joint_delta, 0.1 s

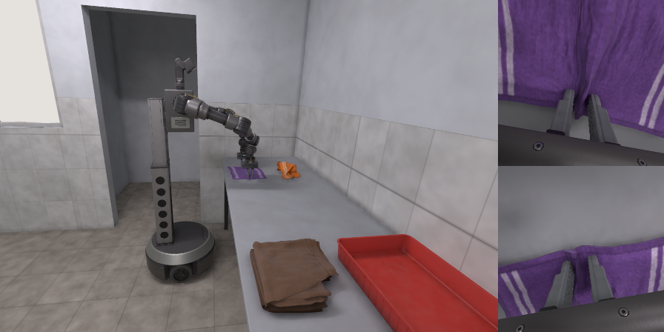R joints 73 15 -113 72 -60 -8 60, 532 -164 16, 0 0 -100, -100 3 0, 20. L joints 74 4 -116 63 -59 -2 61, 540 88 16, 0 0 -100, -100 3 0, 20. Torso joints 855. Base. Camera 91 -1797 638, 24 92 -30, 97 -24 4

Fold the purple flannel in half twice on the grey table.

R497498499494502502497499 L498499499495501502498499 B500500500
